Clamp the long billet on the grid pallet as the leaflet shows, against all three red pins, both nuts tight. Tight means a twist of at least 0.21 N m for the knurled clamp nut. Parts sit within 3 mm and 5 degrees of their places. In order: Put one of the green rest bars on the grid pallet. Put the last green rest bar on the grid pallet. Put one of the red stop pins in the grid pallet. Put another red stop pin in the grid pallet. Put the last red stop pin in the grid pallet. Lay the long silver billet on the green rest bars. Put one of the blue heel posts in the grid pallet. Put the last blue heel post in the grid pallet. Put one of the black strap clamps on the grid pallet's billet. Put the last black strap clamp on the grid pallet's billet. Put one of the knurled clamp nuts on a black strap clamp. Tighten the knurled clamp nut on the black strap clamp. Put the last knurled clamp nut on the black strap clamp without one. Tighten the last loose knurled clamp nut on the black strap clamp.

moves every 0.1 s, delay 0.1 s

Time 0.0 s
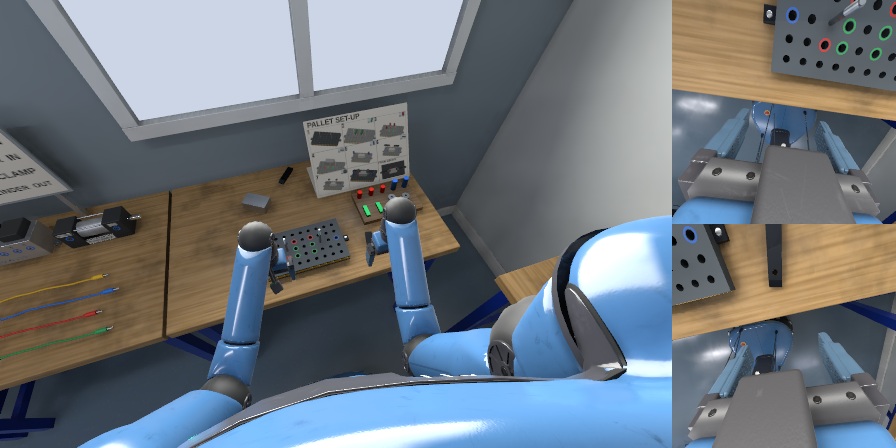C555 R540690352500600500596500527094e549657276 L458690333500600500596500527094e450654257

hold
R500497500 L500497500
R500490500e500491500 L500490500e500491500
R500481500e500482500 L500481500e500482500
R500477500e500478500 L500477500e500478500
R500479499e500479500 L500479499e500479500
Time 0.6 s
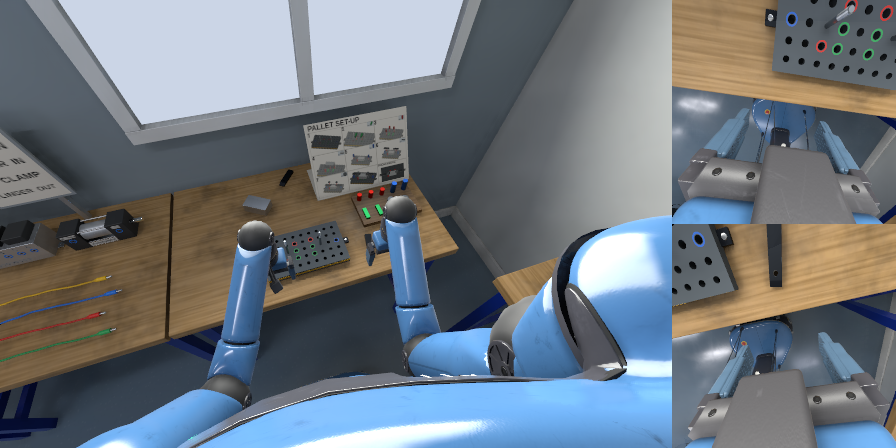C555 R540689352500600500596500527094e549657276 L458689333500600500596500527094e450654257

R500484499e500481499 L500484499e500481499
Re500489499 L500493500e500489499
R500499500
hold
hold
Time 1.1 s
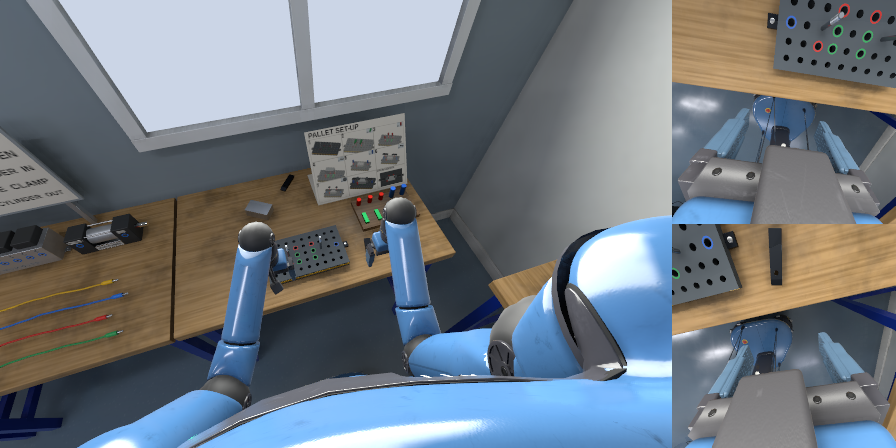C555 R540690351500600500596500527094e549657276 L458691333500600500596500527094e450654257

hold
hold
B502500500
B506499500
B511499499
B516499499
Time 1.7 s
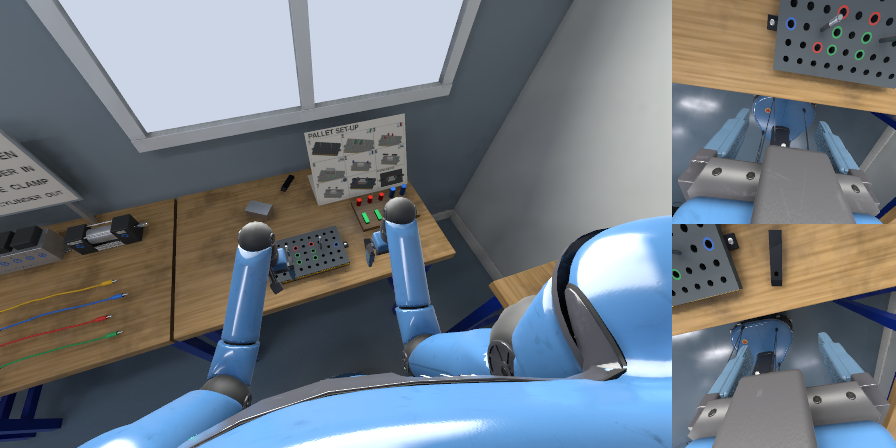C555 R540690352500600500596500527094e549657277 L458690334500600500596500527094e450654258

B521498499
B525498499
B528498499
B530497499
B533497499
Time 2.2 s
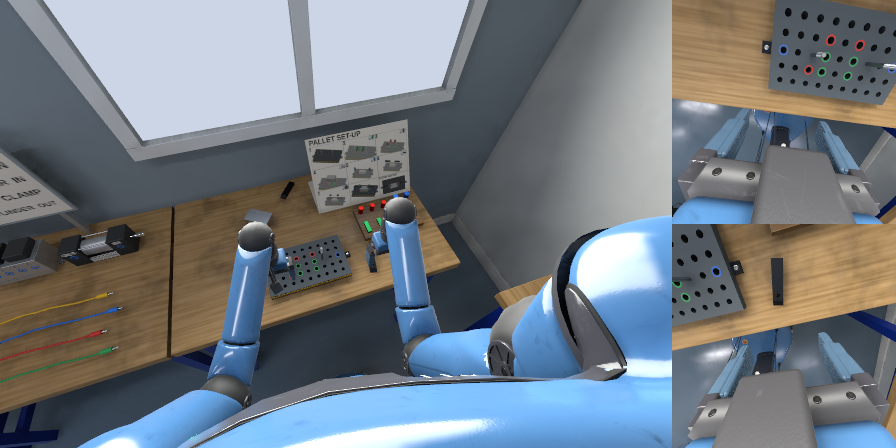C555 R540690351500600500596500527094e549657278 L458690333500600500596500527094e450654259

B535497499
B536497498
B536497498
B537497499
B536497499
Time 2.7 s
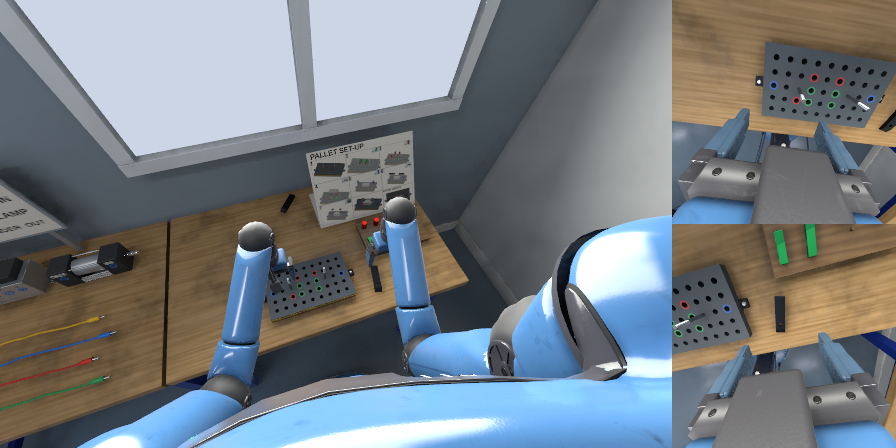C555 R540690351500600500596500527094e549657278 L458690333500600500596500527094e450654259

B535497498
B533497498
B531497499
B527498499
B523498499
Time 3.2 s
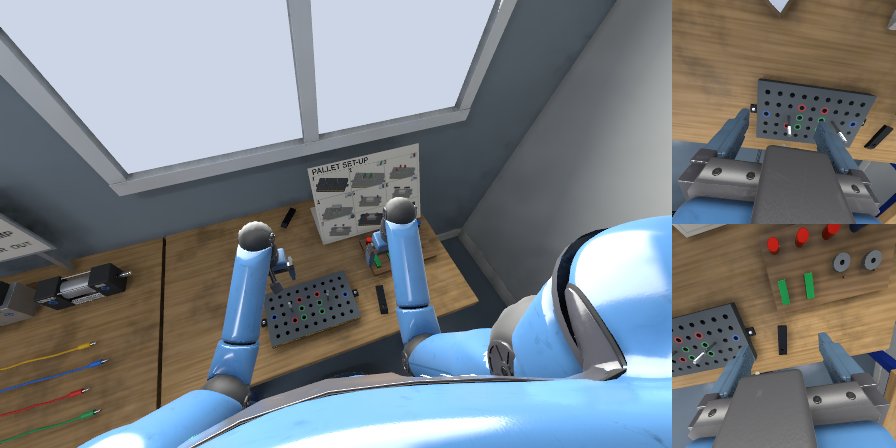C555 R540690351500600500596500527094e550657276 L458690333500600500596500527094e450654257

B519498499
B515498500
B511499500
B506500500
hold
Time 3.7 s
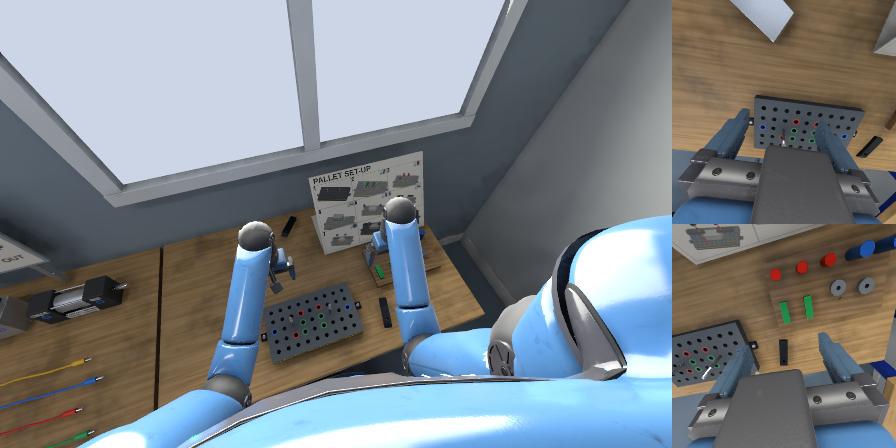C555 R540690351500600500596500527094e549657276 L458690333500600500596500527094e450654257

hold
hold
hold
hold
R500500501
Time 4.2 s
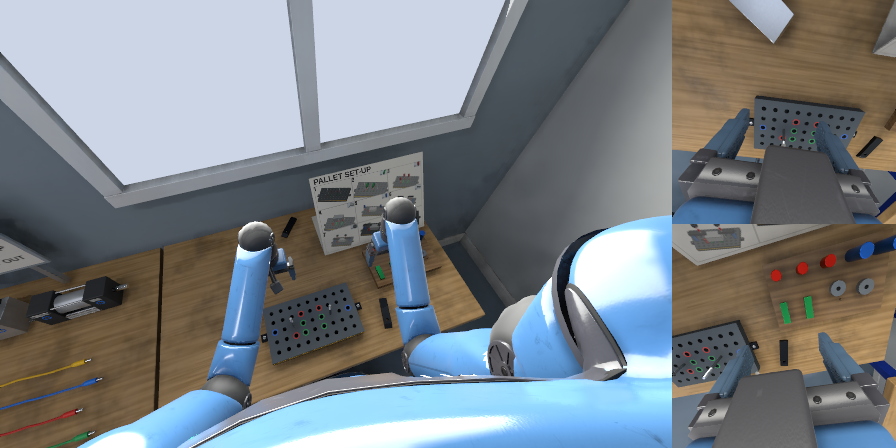C555 R540690352500600500596500527094e549657276 L458690333500600500596500527094e450654257

hold
hold
hold
R503513500500497500460 L487502492500495500500
R505529501500495500460 L474505484500489500500
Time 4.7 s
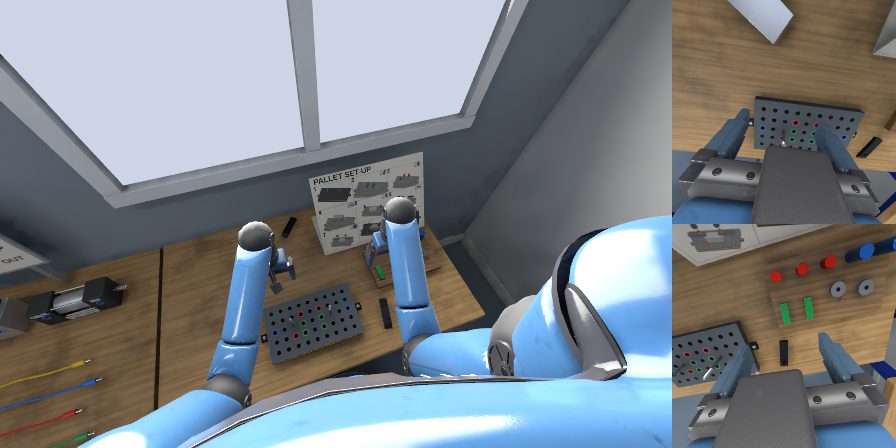C555 R540690351500600500596500527094e550657276 L458690333500600500596500527094e450654257

R504542501500496500460 L464508478500486500500
R501547500500499500460 L458509475500484500500
R500541499500500500460 L456509474500482500500
R500529499501500500474 L456509474500482500500
R500514500 L456509474500482501500
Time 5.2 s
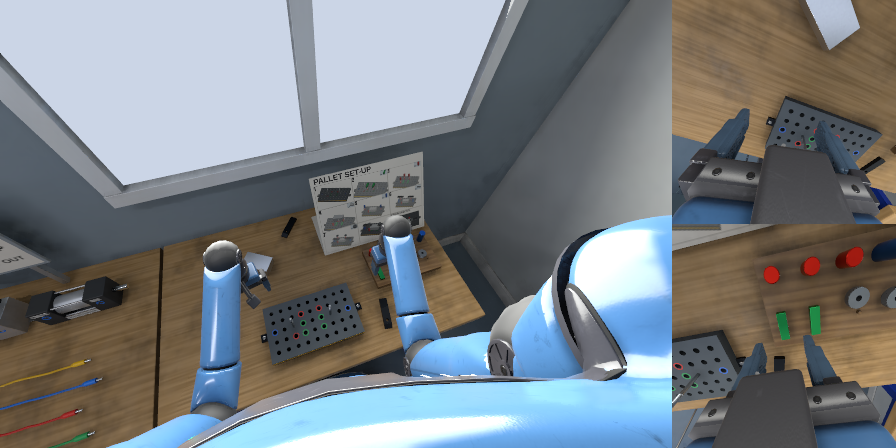C555 R542713352500600499595500532054e550657273 L436695320501600500583499555094e446657242

R500504500 L456509474500482501500
L456509474499483501500
L458509475499484501500
L466507480500486501500
L476505486500490501500
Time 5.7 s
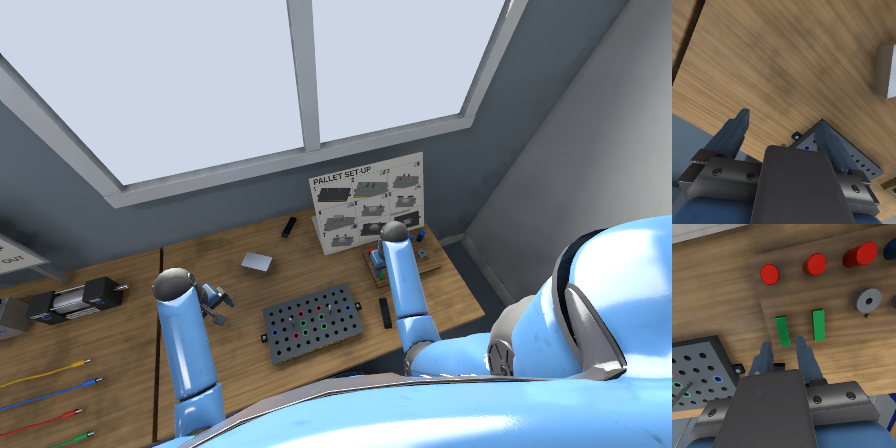C555 R542715352500600500595500532035e550657272 L414699307500600500564500577094e446658236

L488503493
L496501498
L500499500500500500500
hold
hold
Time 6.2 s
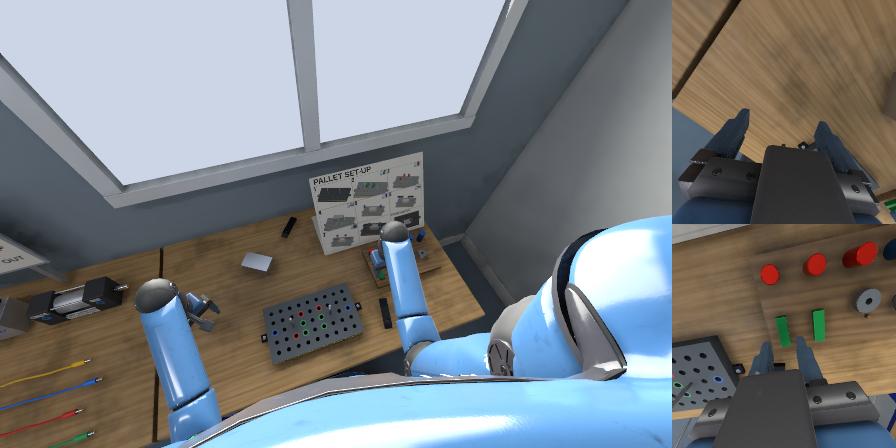C555 R542715352500600500595500532035e550657272 L408701303500600500556500583094e446658235

R500512501
R500522502500501500500
R501520501 L500500500
R501512501
R500505500
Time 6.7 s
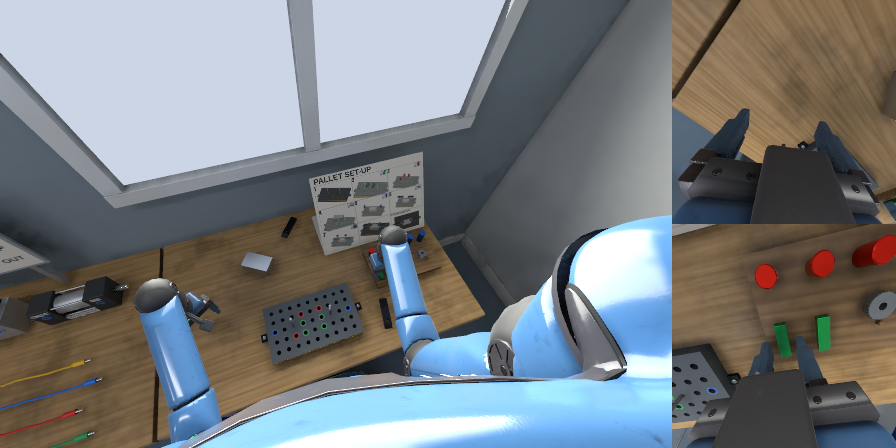C555 R542723352500600500595500531035e550657273 L408701303500600500556500583094e446658235

hold
hold
R500500499500500500466
hold
hold
hold
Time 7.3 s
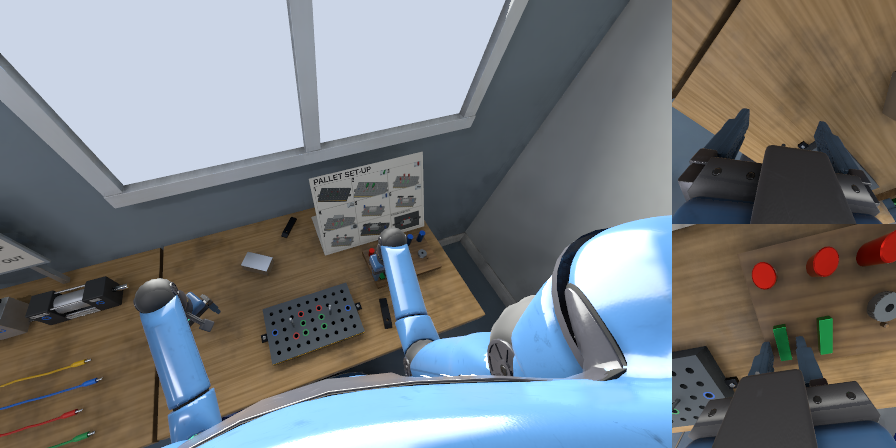C555 R542723352500600500595500531035e550657273 L408701303500600500556500583094e446658235

R500499500
hold
hold
hold
R500491500
R499482500
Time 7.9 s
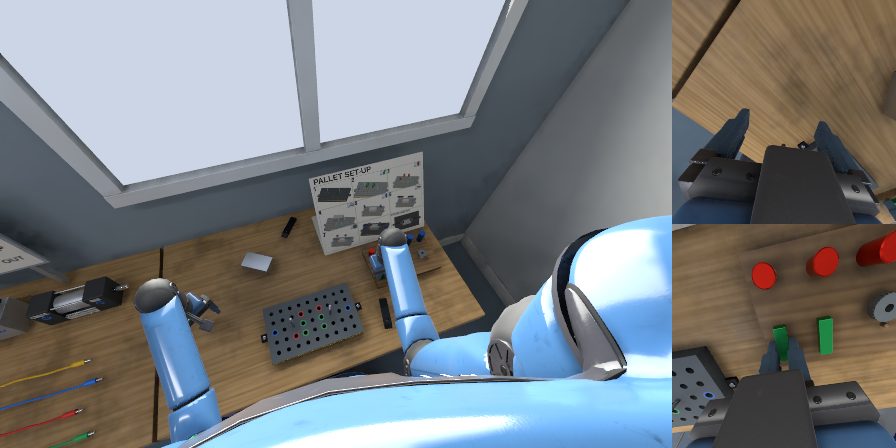C555 R542723352500600500595500531016e550657273 L408701303500600500556500583094e446658235

R492480499
R483481497
R469485494
R458490491
R453492489
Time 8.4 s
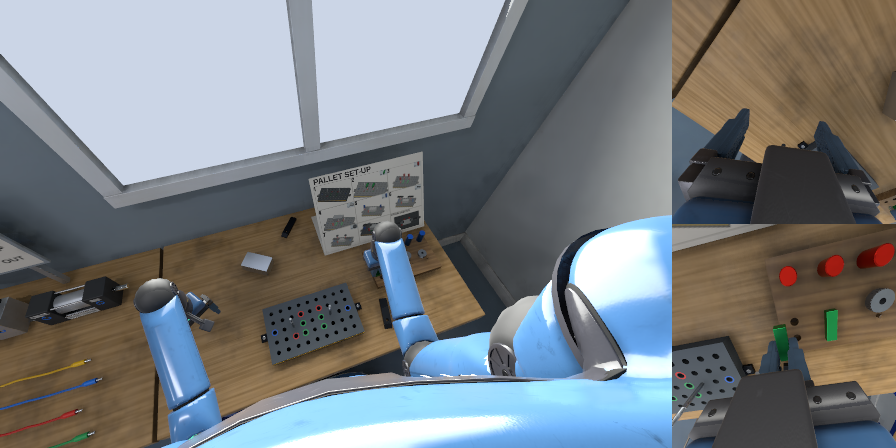C555 R532714350500600500595500531016e548657272 L408701303500600500556500583094e446658235

R452492486
R453492483
R455492479
R457492475
R459492471
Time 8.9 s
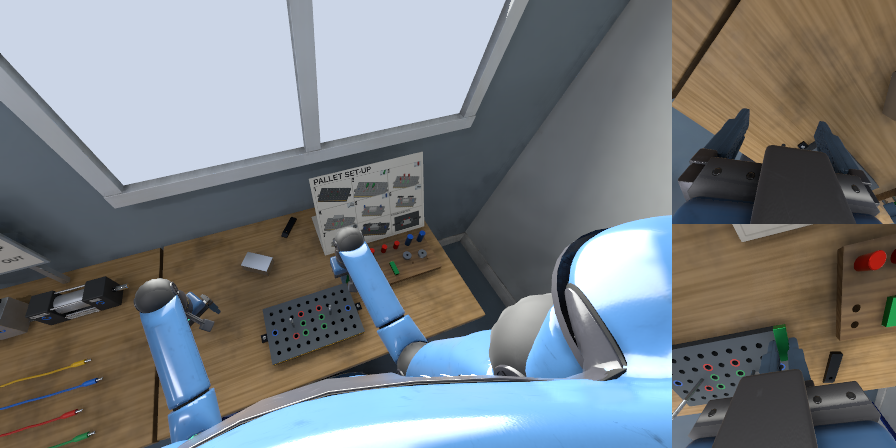C555 R506709341500600501595499531016e545657271 L408701303500600500556500583094e446658235

R463492466
R466493463
R470498461
R473504460499499500500
R477513460
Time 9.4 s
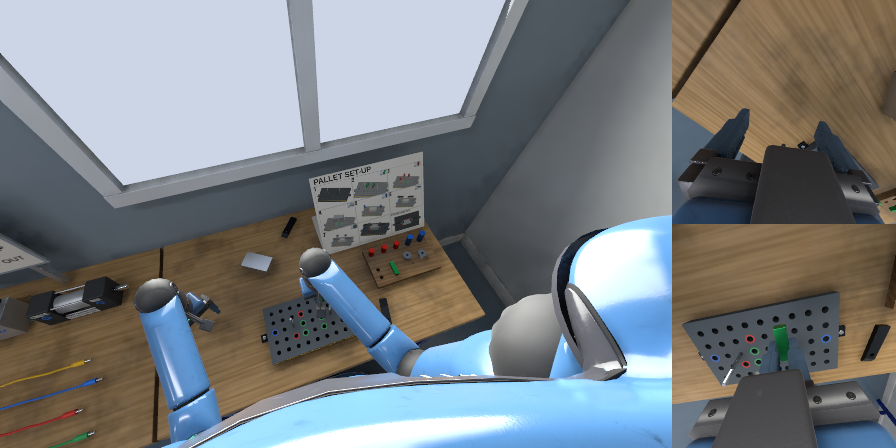C555 R488707322500600501595499532016e546657267 L408701303500600500556500583094e446658235

R480519463
R485520471
R490516480
R495509490
hold
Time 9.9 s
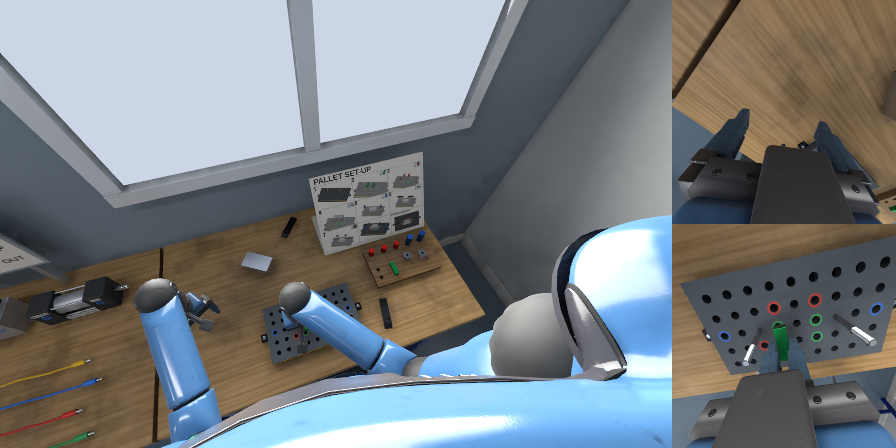C555 R479715306501600500595499532016e547658265 L408701303500600500556500583094e446658235

hold
R500499500
R500500499
R500505499
R500510499
R499510500
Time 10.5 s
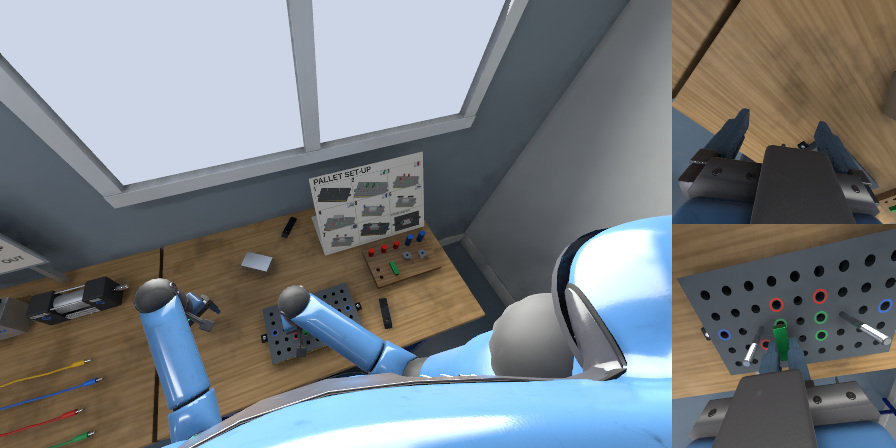C555 R479717306500600500595500532016e547658264 L408701303500600500556500583094e446658235

R499509500
R500509500
R500508500
hold
hold
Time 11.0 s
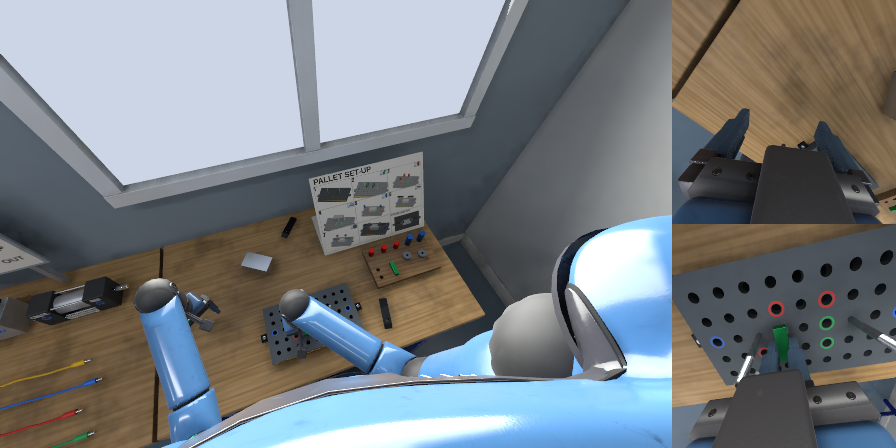C555 R478722306500600500595500532016e547658265 L408701303500600500556500583094e446658235

R500501499500500500514
R500501499500500500507
hold
hold
hold
hold
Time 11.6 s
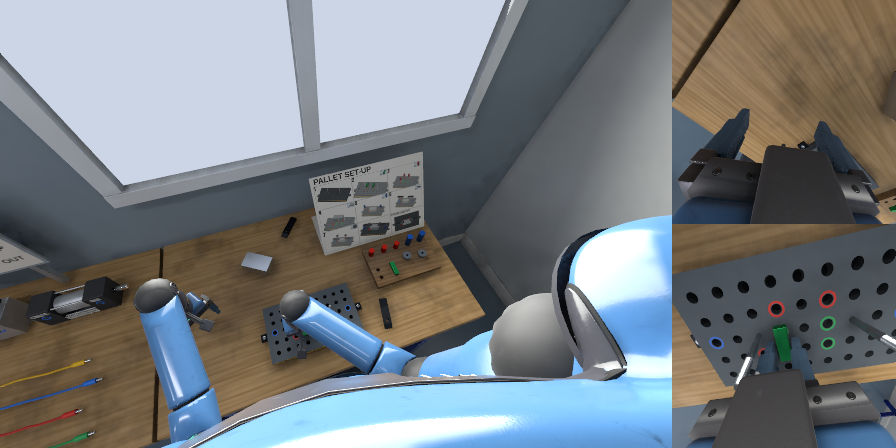C555 R478722305500600500595500532023e547658265 L408701303500600500556500583094e446658235

hold
hold
R501485501
R503469502
R509460506
R516458510500500500512
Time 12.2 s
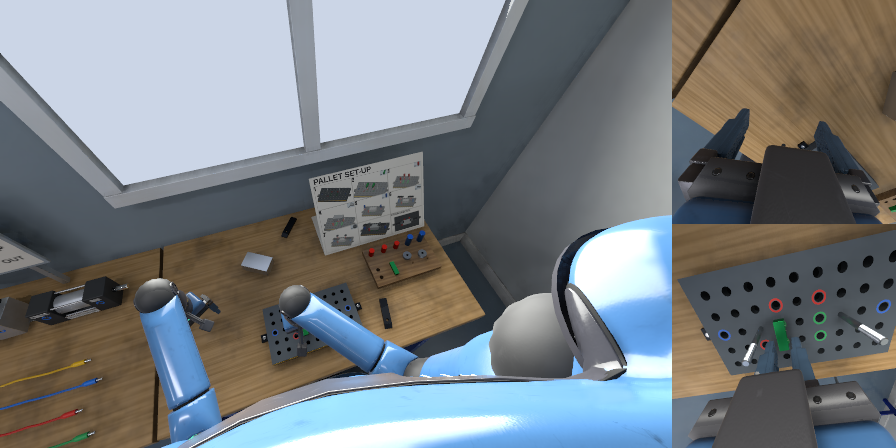C555 R479714306500600500595500532023e547658264 L408701303500600500556500583094e446658235

R520461513
R523467515
R530480520
R536492524
R540498526
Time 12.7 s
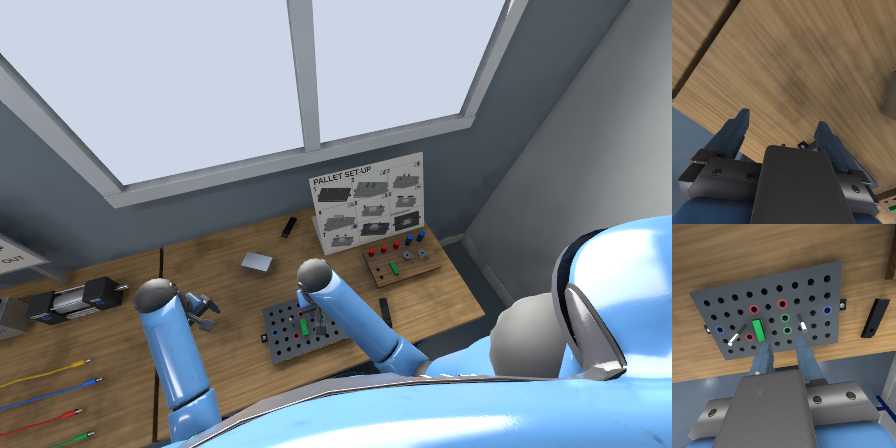C555 R493697315499600500595501532035e550658263 L408701303500600500556500583094e446658235

R543501528
R544505529
R543509528
R542513528
R542515528
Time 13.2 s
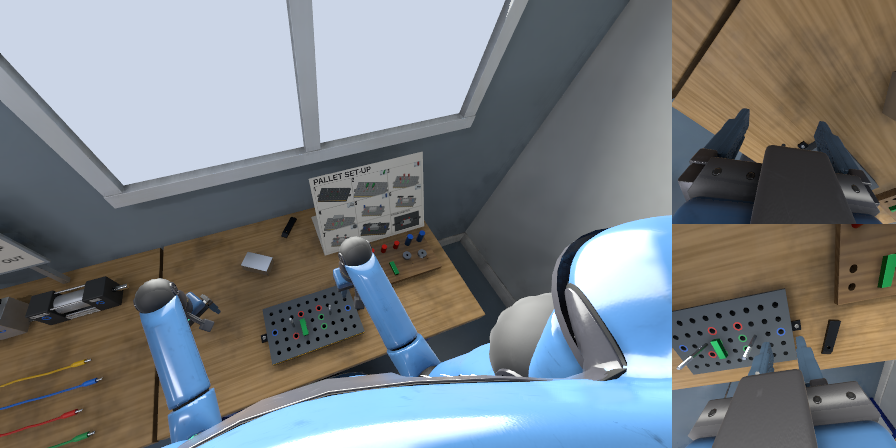C555 R515700330499600500595501532035e552658261 L408701303500600500556500583094e446658235

R541516528
R541516527
R542517527
R542517528
R541516527
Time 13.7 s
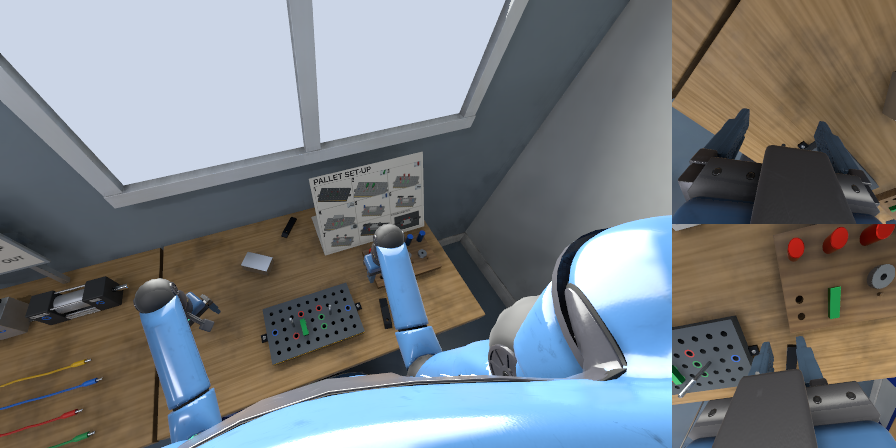C555 R538709345499600500595501532035e550658266 L408701303500600500556500583094e446658235

R540515526
R532512521
R523509515
R512504508
hold
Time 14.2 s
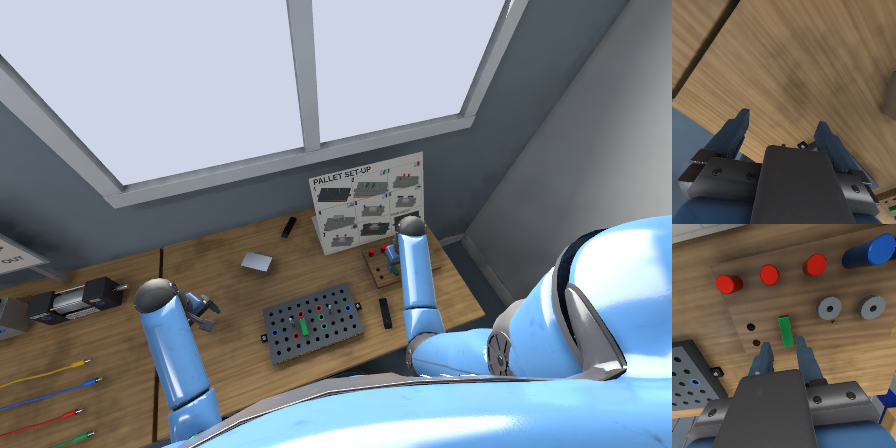C555 R555715357500600500595500532035e552656277 L408701303500600500556500583094e446658235

R500500499
hold
hold
hold
R501512501
R501522501
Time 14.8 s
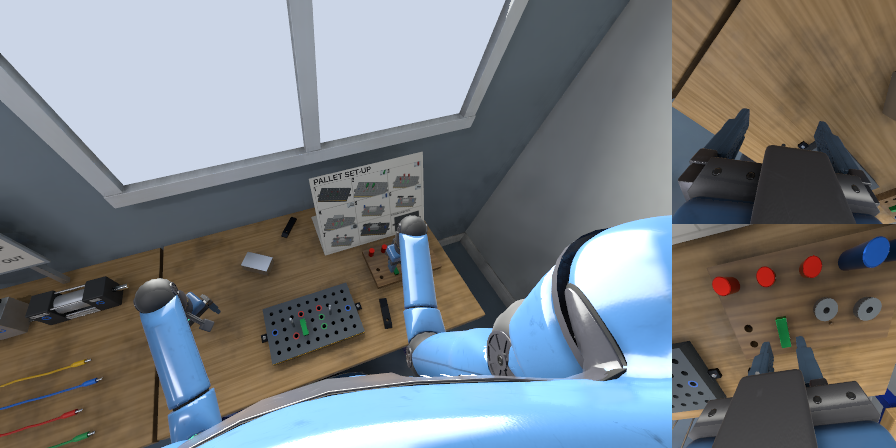C555 R555715357500600500595500532035e552657277 L408701303500600500556500583094e446658235

R501519501
R500511500
R500505500
hold
hold
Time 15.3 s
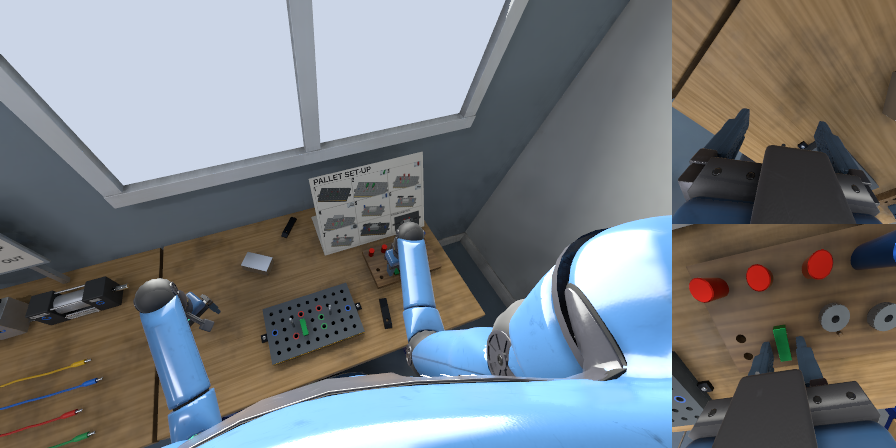C555 R555724357500600500595500532035e552656278 L408701303500600500556500583094e446658235

R500499500500500500466
hold
hold
hold
hold
hold
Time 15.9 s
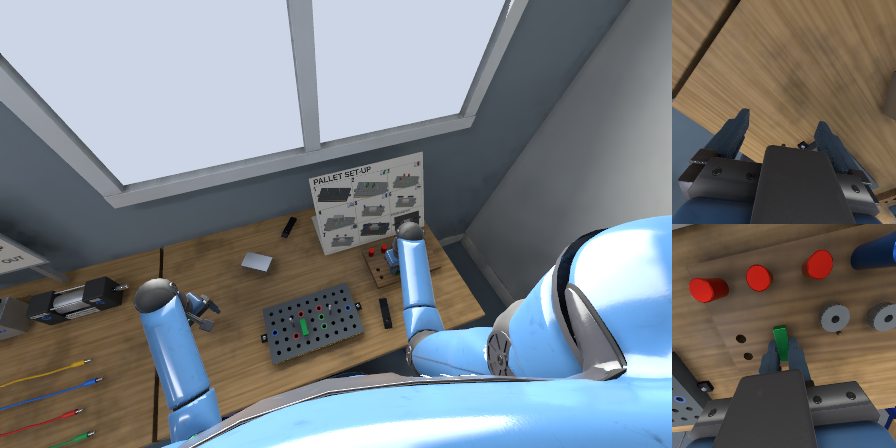C555 R555723357500600500595500532016e552656278 L408701303500600500556500583094e446658235

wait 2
R500491500
R499482499
R493478494
R484478488
R474480480
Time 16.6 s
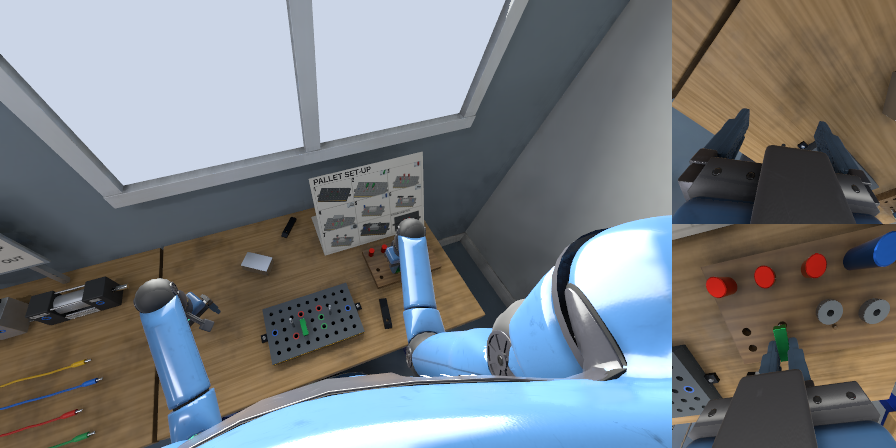C555 R553716355500600500595500532016e551657274 L408701303500600500556500583094e446658235

R465482474
R460483471
R459483470
R460484470
R460484470
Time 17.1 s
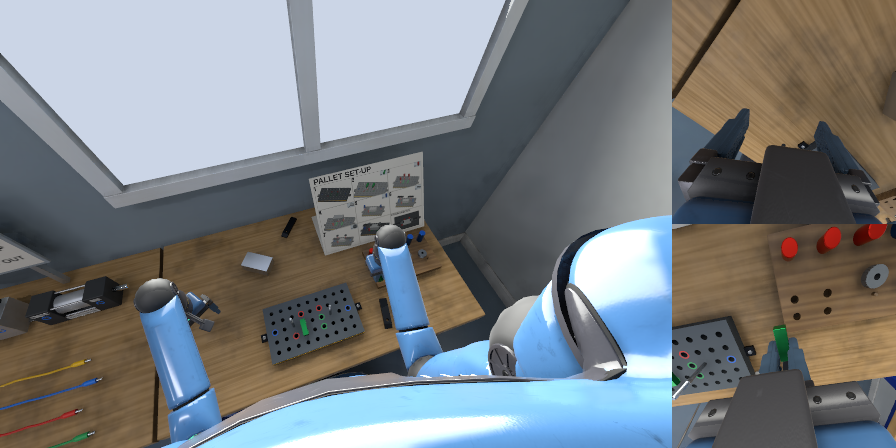C555 R533706341501600500595499532016e551658262 L408701303500600500556500583094e446658235

R460484470
R460484470
R460484470
R459484471
R458489470
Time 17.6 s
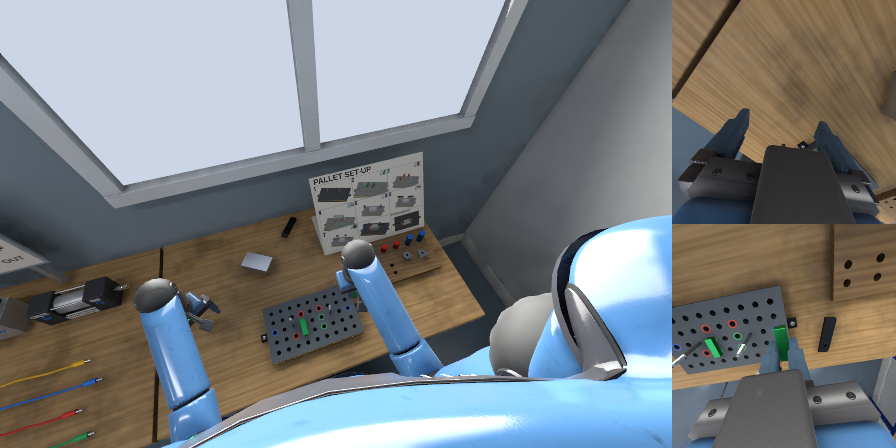C555 R513698326501600500595499532016e553658259 L408701303500600500556500583094e446658235

R459495471
R466507476
R475519482
R486533490
R495542497
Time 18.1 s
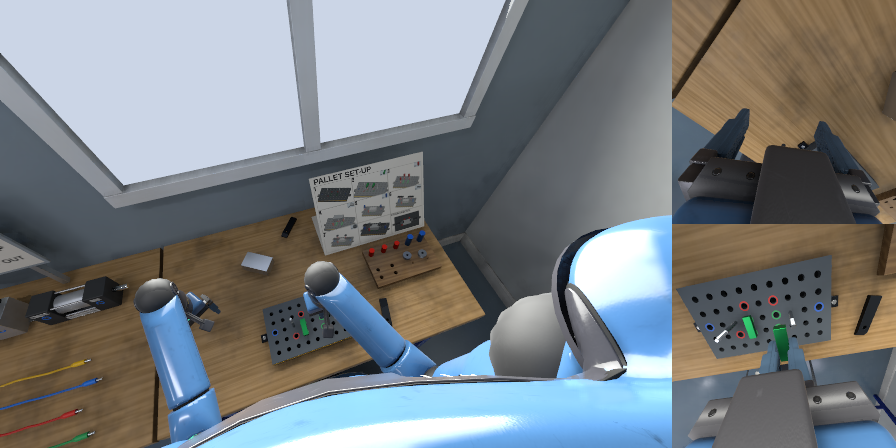C555 R493701311501600500595499532016e553658260 L408701303500600500556500583094e446658235

R499538499
R500528500
R500515500
hold
hold
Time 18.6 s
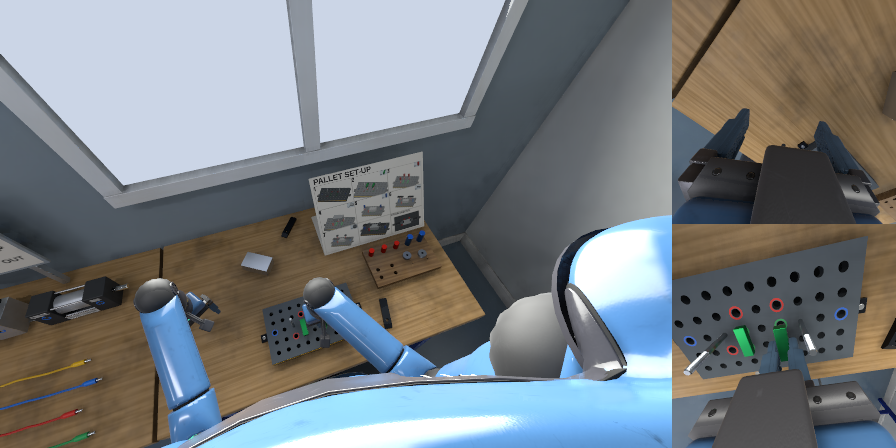C555 R493716311500600500595500532016e554658259 L408701303500600500556500583094e446658235

hold
R500504500
R500509500
R500510500
R500510500
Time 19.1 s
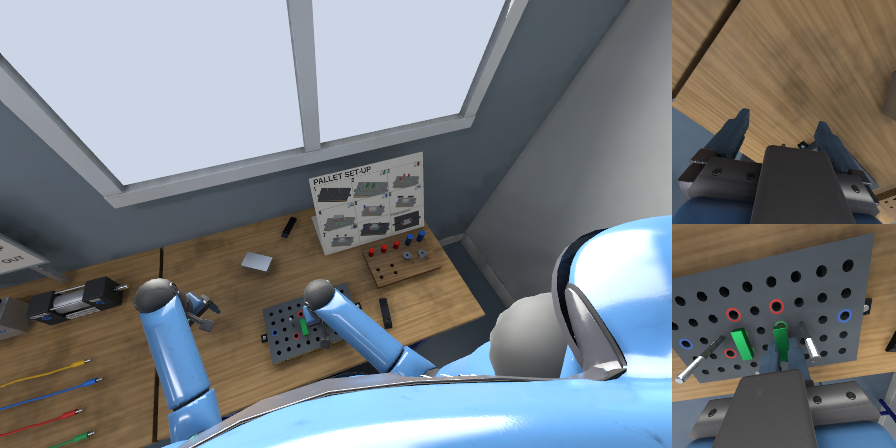C555 R493719311500600500595500532016e554658260 L408701303500600500556500583094e446658235

R500508500
R500507500
hold
hold
R500501500500500500515
R500501500500500500507
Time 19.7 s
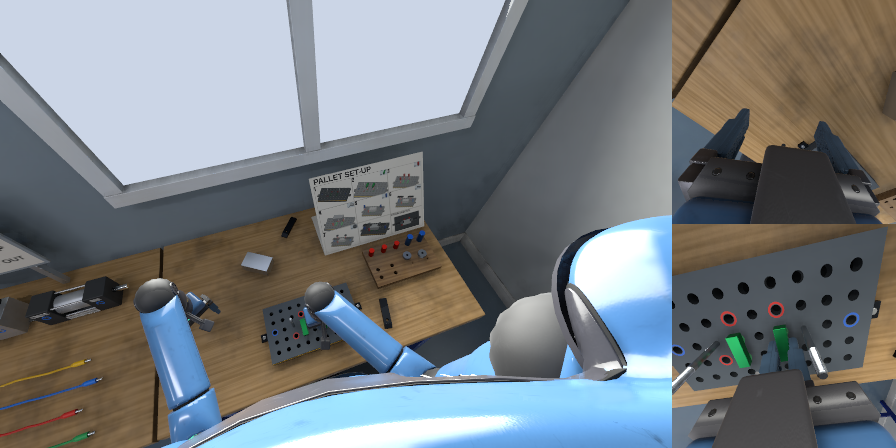C555 R493722311500600500595500532016e554658260 L408701303500600500556500583094e446658235

hold
hold
hold
hold
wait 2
R502484500500500500513
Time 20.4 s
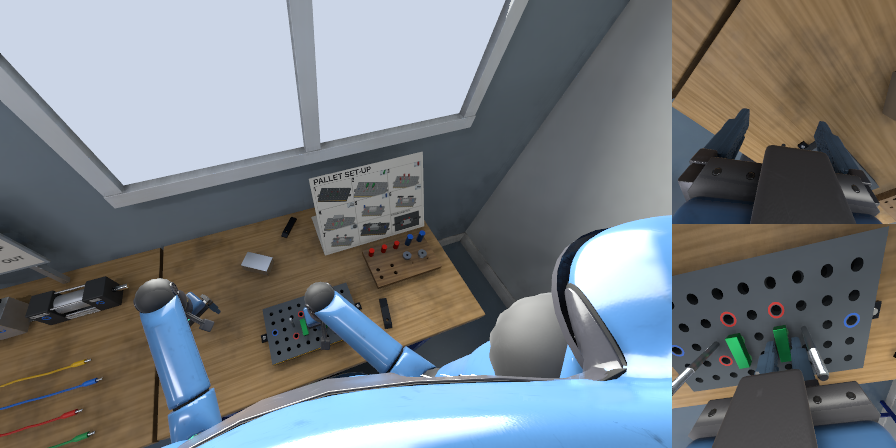C555 R493722311500600500595500532023e554658260 L408701303500600500556500583094e446658235

R504467500
R508457501
R513455503
R519465508
R524479514
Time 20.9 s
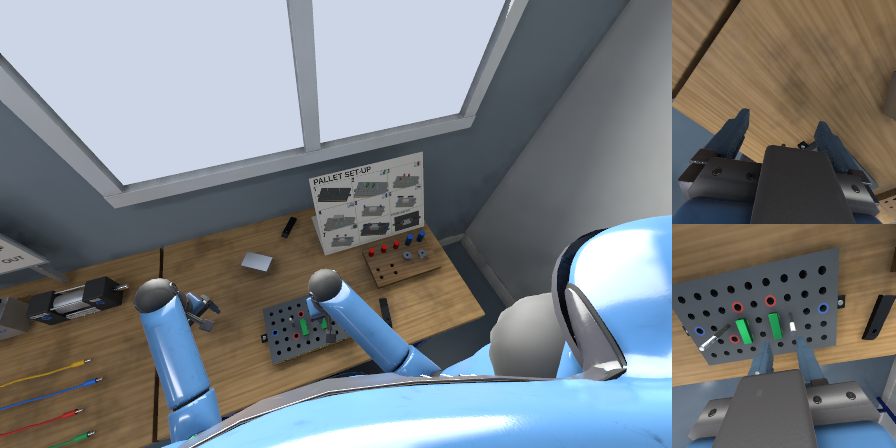C555 R497703312499600500595500532036e555658258 L408701303500600500556500583094e446658235

R530491524
R536499534
R537505540
R535507542
R533508543
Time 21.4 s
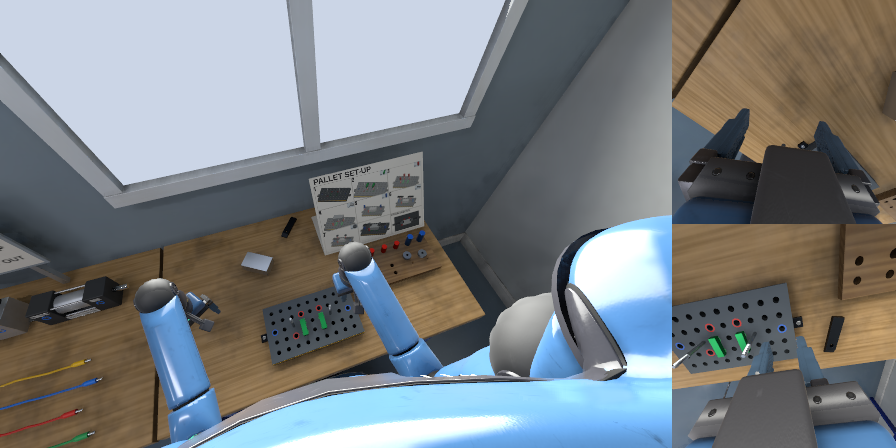C555 R516702331499600499595501532036e552658261 L408701303500600500556500583094e446658235

R532509544
R531508546
R530508547
R529508546
R528508546
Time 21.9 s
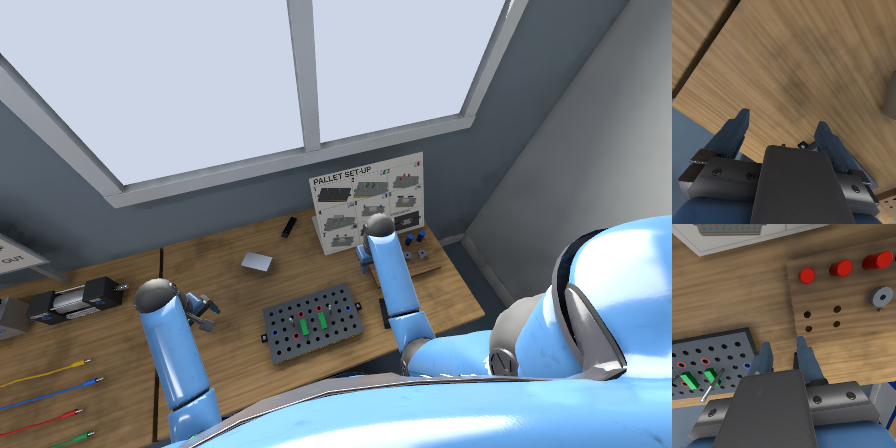C555 R533706355500600499595501532036e548656278 L408701303500600500556500583094e446658235

R528508546
R527508545
R522506537
R516503526
R509501513
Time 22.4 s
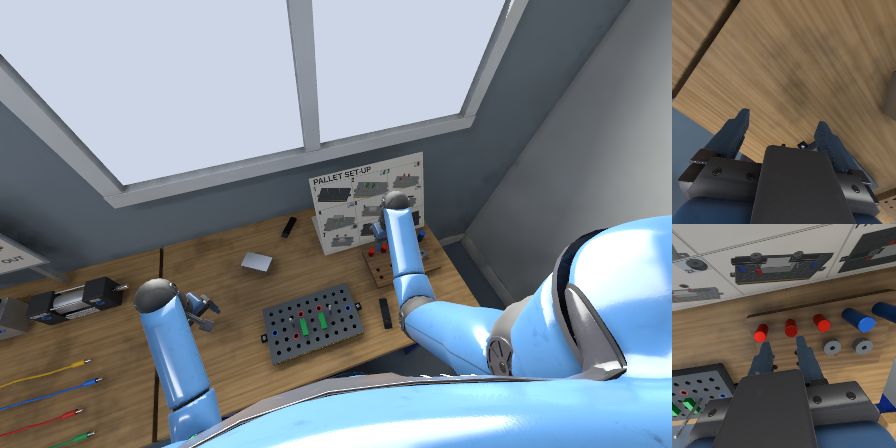C555 R546710376500600499595500532036e550651296 L408701303500600500556500583094e446658234

R502500504
hold
hold
R500509500
R501519500
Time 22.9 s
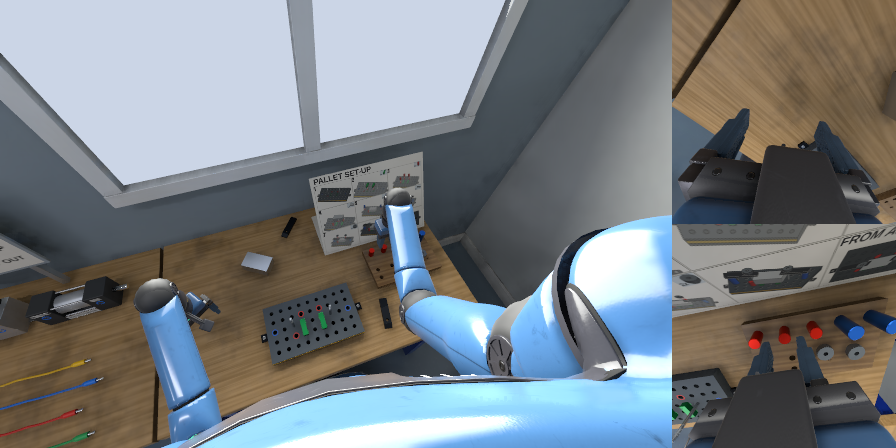C555 R546712378500600500595500532036e550650298 L408701303500600500556500583094e446658235

R501520500
R500516500
R500511500
R500506500
R500502500
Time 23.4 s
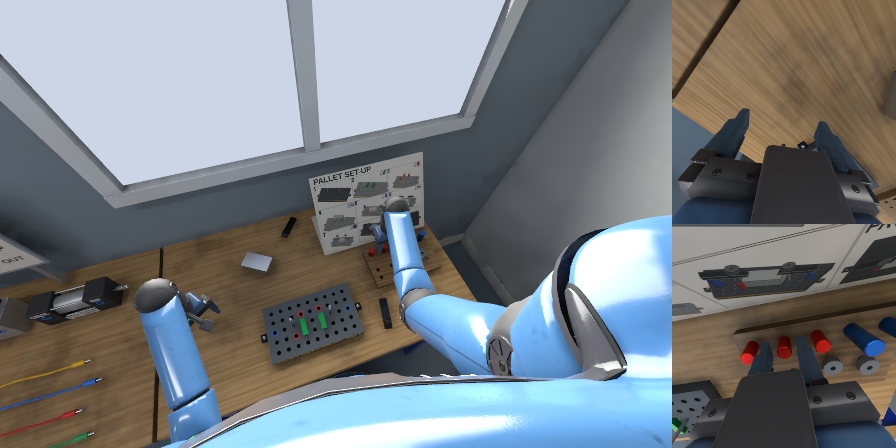C555 R546720378500600500595500532036e550650298 L408701303500600500556500583094e446658235

hold
R500500500
R500500500500500500465
hold
hold
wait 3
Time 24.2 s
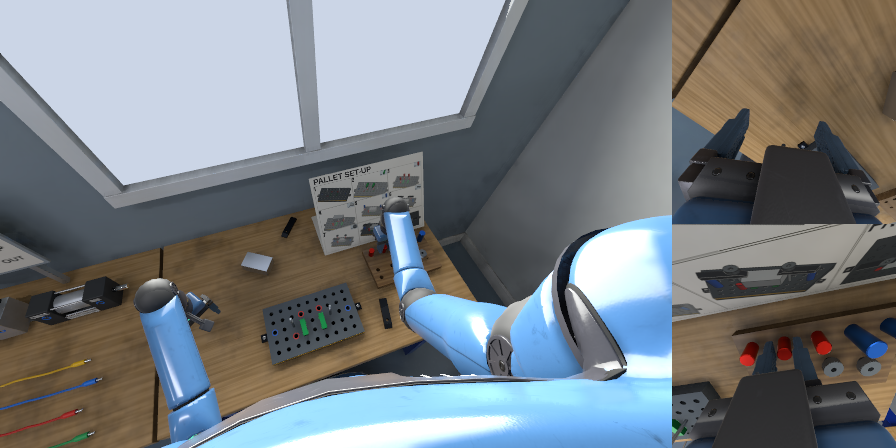C555 R546720378500600500595500532020e550650299 L408701303500600500556500583094e446658235

hold
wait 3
R500491499
R499482498
R496480491
R491482482
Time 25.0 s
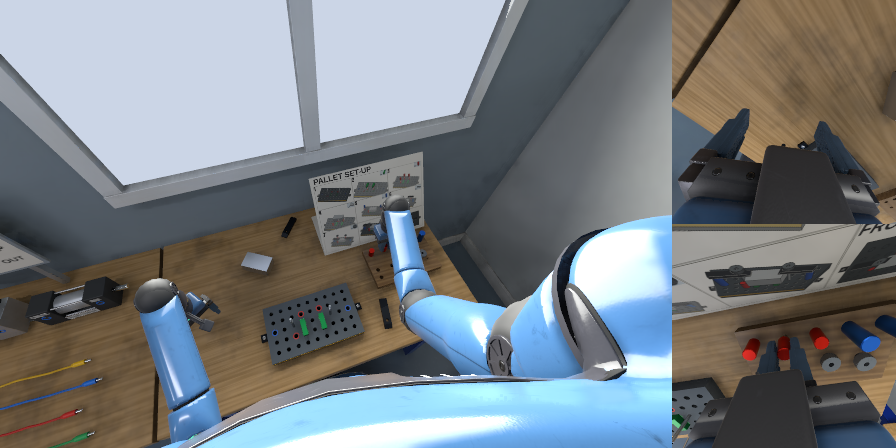C555 R546715377500600500595500532019e549651296 L408701303500600500556500583094e446658235

R485488469
R480495457
R477498451
R476498450
R476499451
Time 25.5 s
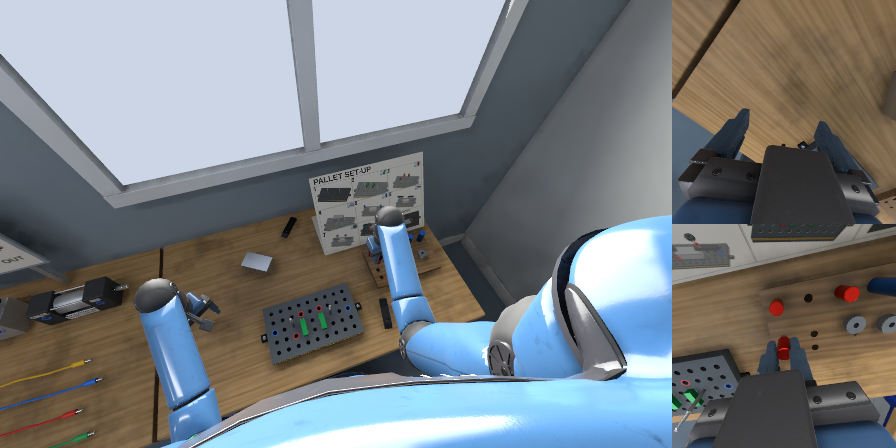C555 R538711359500600500595499532019e549656280 L408701303500600500556500583094e446658235

R476500451
R475499452
R473499452
R472499453
R471499454
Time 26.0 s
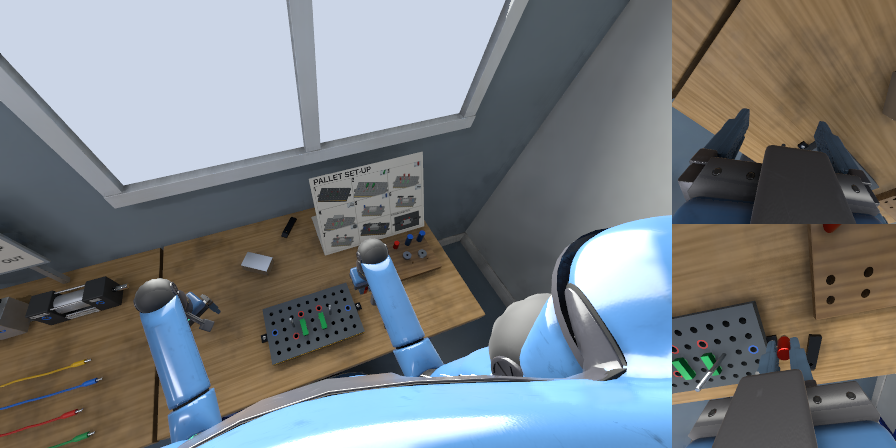C555 R524710332501600500595499532019e553658258 L408701303500600500556500583094e446658235

R468499456
R465500458
R461500462
R457499466
R453499472
